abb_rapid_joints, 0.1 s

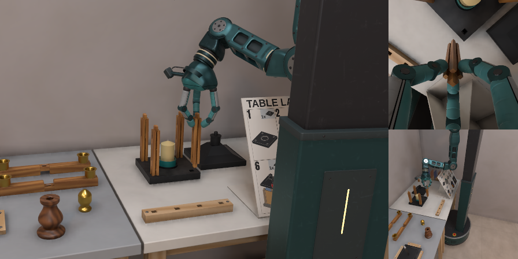R joints -33 -7 113 40 -96 108, 266 203 942, 0 0 -100, 38 -92 0, 19, tips 0 -18 152, 15 9 152, -16 9 152. Torso joints 845. Base. Camera -1012 539 1350, 92 -24 -31, -23 -97 5
MoveAbsJ [-32.8,-7.0,112.6,39.6,-95.7,107.9], vmax, fine, tool0;
g_MoveTo 18.8;
Set_thumb [0.0,-17.7,151.9];
Set_index [14.7,8.5,152.5];
Set_middle [-15.9,9.2,152.2];
Set_torso [844.9];
Set_base [0.0,0.0,0.0];

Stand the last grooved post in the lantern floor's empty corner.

MoveAbsJ [-29.4,-3.1,105.6,39.7,-95.2,103.2], vmax, fine, tool0;
g_MoveTo 4.0;
Set_thumb [0.0,-14.1,150.5];
Set_index [8.1,5.0,149.2];
Set_middle [-9.2,5.6,148.9];
